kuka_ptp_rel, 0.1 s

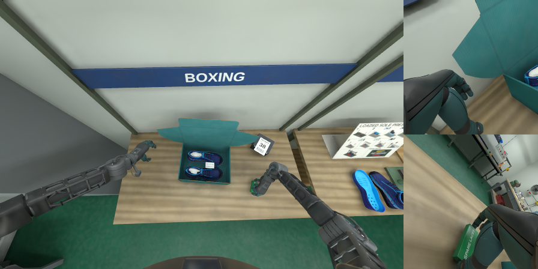R joints 7 42 -42 62 -99 79 9, 268 -346 23, 11 29 -95, -94 34 0, 47, tips 15 4 124, 16 89 125, 6 44 67, -10 40 59. L joints 35 73 -83 111 -5 -21 84, 441 291 224, 13 -15 -98, -95 27 -17, 57, tips 15 -11 124, 21 -82 126, 4 -83 125, -13 -82 122. Torso joints 685. Base. Head 0 66. Camera 220 0 976, 41 0 -91, 0 -100 0

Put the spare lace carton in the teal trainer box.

R: PTP_REL {A1 -1.87, A2 1.43, A3 2.42, A4 4.88, A5 0.29, A6 0.58, A7 5.21}
R: GRIP(32.5)
L: PTP_REL {A1 -0.10, A2 -0.07, A3 0.05, A4 -0.18, A5 -0.16, A6 0.09, A7 0.09}
L: GRIP(56.7)
SET_torso({t1 1.0})
